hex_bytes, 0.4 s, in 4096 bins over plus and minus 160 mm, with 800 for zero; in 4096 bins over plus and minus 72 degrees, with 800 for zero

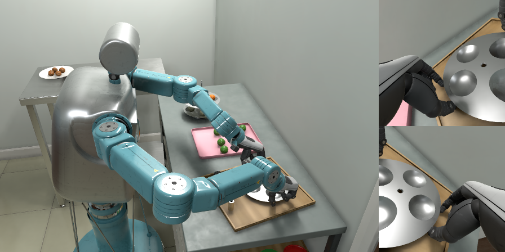R 282 770 750, -3 99 12, 94 -2 35, 21, tips 14 22 124, 15 73 126, 7 43 74. L 222 771 920, 6 99 -11, -95 2 -32, 22, tips 15 -21 124, 15 -73 125, 6 -43 74. Base. Camera 793, -1 54 84, 100 2 0

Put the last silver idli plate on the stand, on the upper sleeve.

83A803767800800800C7480080080080080080080080080081C7FD761800800800C4981080680B800800800800800800800800800
